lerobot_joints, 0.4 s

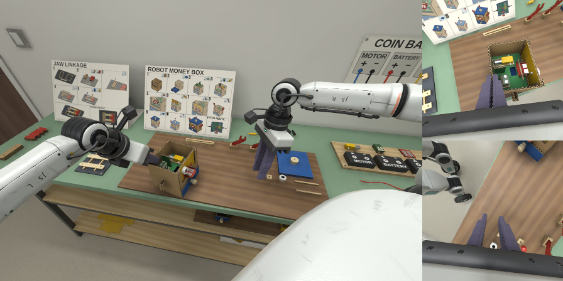R joints 60 90 -69 111 -84 79 -41, 347 -418 100, -2 17 -99, 87 -48 -10, 29. L joints 76 -2 -80 60 -107 57 -1, 582 -173 121, 27 -51 -82, -88 -47 0, 3. Torso joints 380. Base. Head -39 40. Camera 136 -53 558, 60 -48 -64, -63 -78 0
{"right_j1.pos": 59.8, "right_j2.pos": 90.1, "right_j3.pos": -69.1, "right_j4.pos": 111.2, "right_j5.pos": -83.5, "right_j6.pos": 79.1, "right_j7.pos": -41.0, "right_grip.pos": 22, "left_j1.pos": 75.5, "left_j2.pos": -2.1, "left_j3.pos": -80.1, "left_j4.pos": 60.3, "left_j5.pos": -106.9, "left_j6.pos": 56.8, "left_j7.pos": -1.4, "left_grip.pos": 2, "t1.pos": 379.5, "forward.pos": 0.0, "left.pos": 0.0, "turn_left.pos": 0.0, "pan.pos": -38.7, "tilt.pos": 40.1}

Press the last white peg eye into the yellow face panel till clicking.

{"right_j1.pos": 59.1, "right_j2.pos": 90.3, "right_j3.pos": -68.6, "right_j4.pos": 116.0, "right_j5.pos": -95.8, "right_j6.pos": 85.6, "right_j7.pos": -45.2, "right_grip.pos": 33, "left_j1.pos": 75.6, "left_j2.pos": -2.2, "left_j3.pos": -80.0, "left_j4.pos": 60.3, "left_j5.pos": -106.9, "left_j6.pos": 56.9, "left_j7.pos": -1.5, "left_grip.pos": 0, "t1.pos": 379.5, "forward.pos": 0.0, "left.pos": 0.0, "turn_left.pos": 0.0, "pan.pos": -38.7, "tilt.pos": 40.1}
